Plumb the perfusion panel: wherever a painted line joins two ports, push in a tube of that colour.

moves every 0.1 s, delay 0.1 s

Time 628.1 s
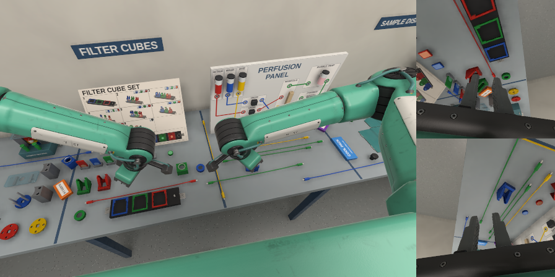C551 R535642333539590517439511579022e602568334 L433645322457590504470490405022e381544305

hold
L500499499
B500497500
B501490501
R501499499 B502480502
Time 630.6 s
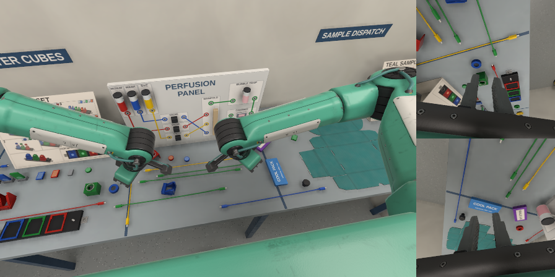C551 R534642332539590517439511579022e601568334 L433645322457590503470490405022e381544305

R495504499501502499500 L495503498501498501500e496507499 B500499500
R492510500502505499500 L492508496501495502500e493517497
R483519500503509498500e469505512 L483516493502491503500e486525492
R475526500505512497500e457507515 L475522491503488504500e484526491
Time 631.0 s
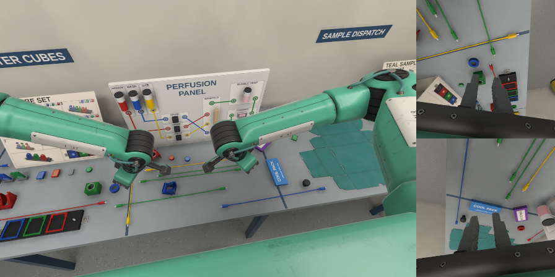C551 R530646333542589517445510583022e594570337 L429649321454589502478490403022e377550304

R467530500506514496500e447509515 L467527489504486505500e480533486
R465533499506516496500e444514511 L465530488504484506500e481533486
R469535500506517496500e449522505 L468531488504483506500
R476536499506516496500e459528500 L476531490505484506500e492530490
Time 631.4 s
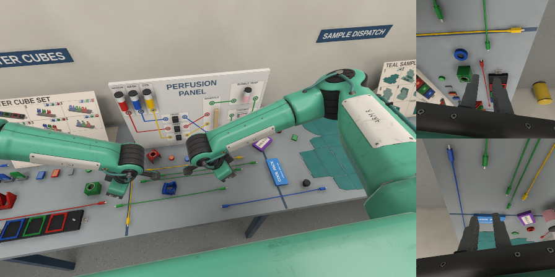C551 R517662333553584513469505595022e574577342 L415663316447585494504496400022e372562298

R486535499506513497500 L485531493504487505500e495535491
R494532499505510498500 L492530495503489504500e502532496
R498524499503507499500 L497523498502493503500e506521501
R500516499 L501515499
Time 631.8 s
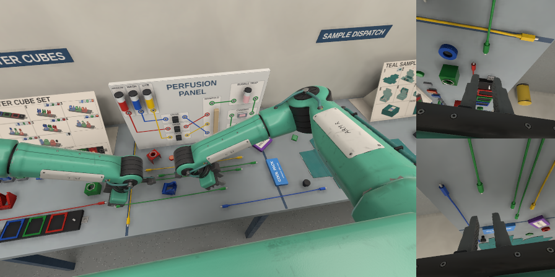C551 R513674333557581510483500598022e564587340 L411675315444582490518500402022e371574296

R501507499 L502507499
hold
L501499499
hold
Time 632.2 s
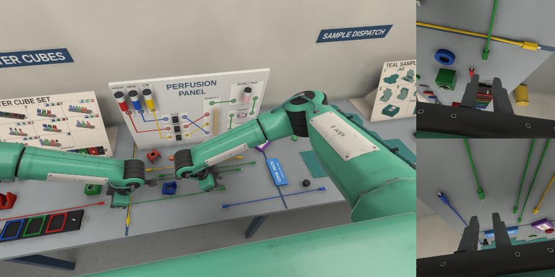C551 R513676333557582510482500598022e564588339 L411676315444582490517500401022e372575296

hold
hold
hold
L501499500
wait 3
R501504499 L501503500
R502510498 L501508501500499500500
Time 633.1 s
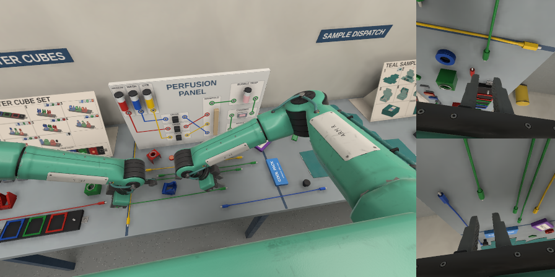C551 R514677333557582510482500598022e564588339 L411677315444582490517500402022e372576296

R502518497 L500516501
R503522497 L500521502500499501500
R502519498500500501500 L501519501
R501513499 L501512501
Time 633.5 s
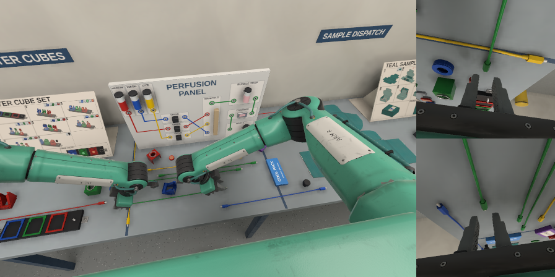C551 R514685332556582510482500598022e563593338 L411685316443582489519500402022e375581297

R501506499 L501506499
hold
hold
hold
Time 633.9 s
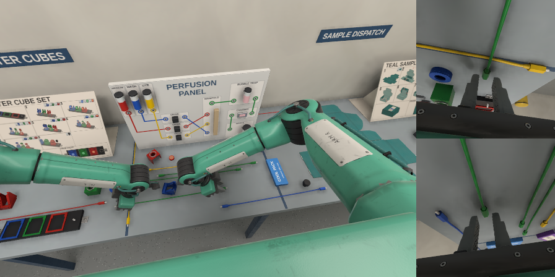C551 R514686332556582510482500598022e563594337 L411686316443582489518500402022e375582297

R501502499 L501500500
R502505499501500500500 L501502501
R502508499 L502504501
R502509499 L502506500
R502507499 L502505499
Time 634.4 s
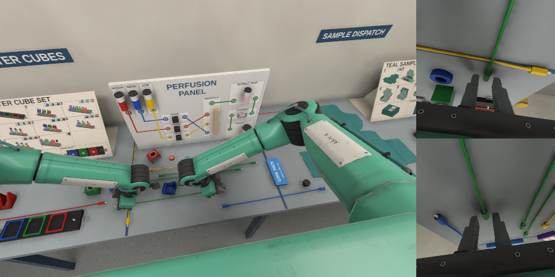C551 R515689332556582510482500598022e562595337 L411688317443582489519500402022e376583298

R501504499 L501503499
hold
hold
hold
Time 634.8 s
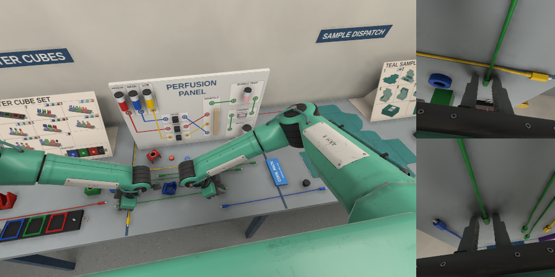C551 R515690332557582511482500598022e562596337 L411689317443582489518500402022e377584298

R501501499500500500478 L500499499500500500478
hold
hold
L501500500
hold
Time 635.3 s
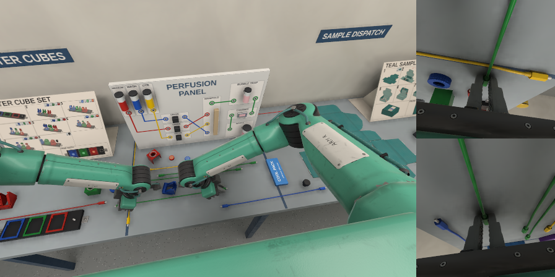C551 R515690332557582510482500598010e562596337 L411689317443582489518500402010e377584298

hold
R500498501 L501496500
R500493500 L501492500
R499484499 L502483500
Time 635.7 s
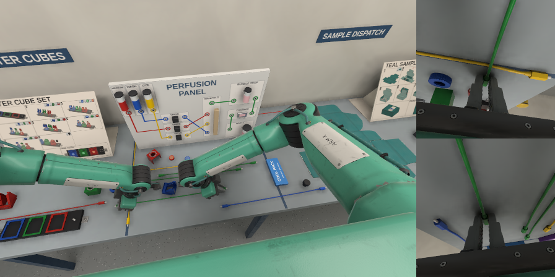C551 R515688332557582510482500598010e562595336 L412687317443582489518500402010e376583298

R499476498 L503476499
R503471497 L508471500
R509470499500501500500 L513470500500500500500
R519474501 L522473501
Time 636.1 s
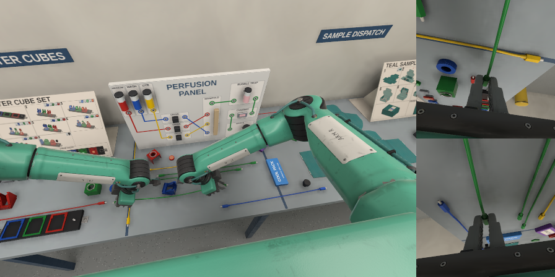C551 R517677332556582510483499598010e566589339 L416675317444582490518500402010e375577298

R528481503 L529481500
R536494504 L535494500500501500500
R538507505 L535507500
R533519504500500499500 L530519500
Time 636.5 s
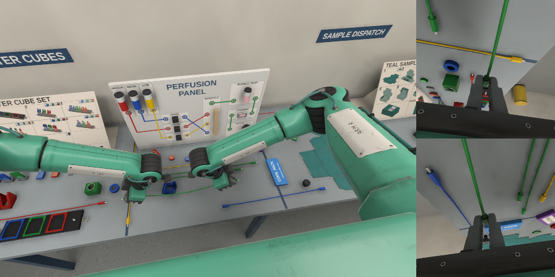C551 R531676334556582510483500599010e578584339 L429675318444582490518500402010e382579304

R525526503 L522526500
R515527502 L513528499
R507525500 L506526499e515515503
R501519499 L502519498
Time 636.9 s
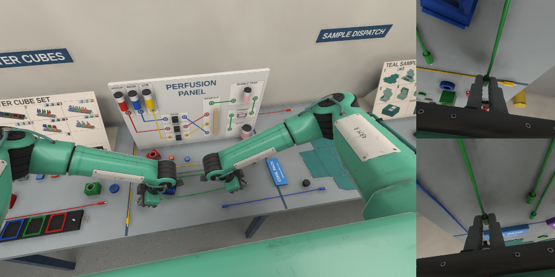C551 R536688334557581510483500599010e581589336 L434686318443582490517500402010e391587306

R500512499 L500512499
R499506499 L500506499
hold
hold
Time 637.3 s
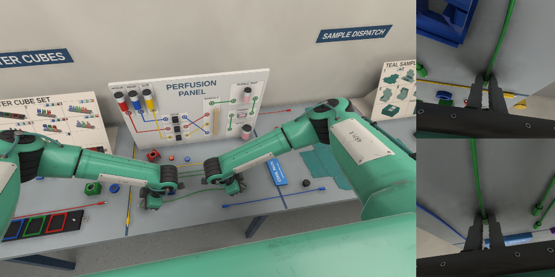C551 R536690335557582510483500599010e580591336 L434689318444582490517500402010e392589306

hold
hold
hold
L499499499
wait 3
R501499499500500500512 L500499499500500501512
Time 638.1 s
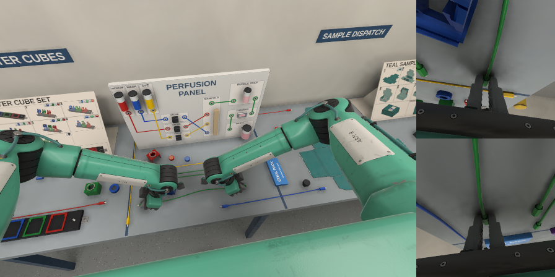C551 R536690335557582510483500599010e580591336 L434689318444582490517500402010e392589306

hold
hold
hold
R499498499
R500497499 L500498499
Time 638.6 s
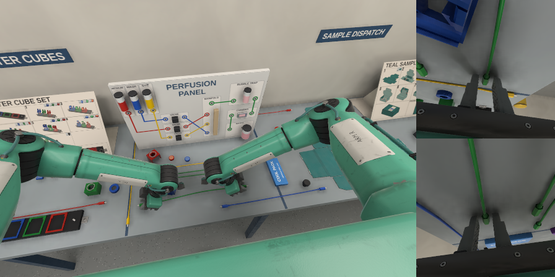C551 R536690335557582510483500599022e580591336 L434689318443582490517500402022e392589306

R500492499 L500492499
R500486499 L500485499
R499478502 L500478502
R499470506500501500500 L499471506500501500500
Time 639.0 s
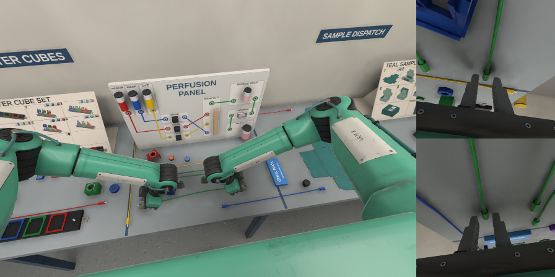C551 R536685335557582510483500599022e582588337 L434683318443582490517500402022e391586307

R498466515 L497467515
R496466524 L495467524
R494472531 L493473532
R493480535 L492481537
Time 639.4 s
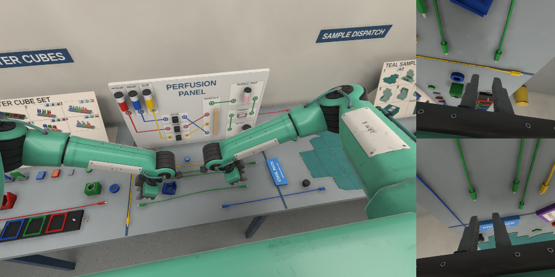C551 R535673343557582510484500599022e583579339 L432671326443582491516500401022e388577308

R494492533 L493493534500501500500
R495504525 L495505526
R497513516 L497514516
R499519507 L498519507
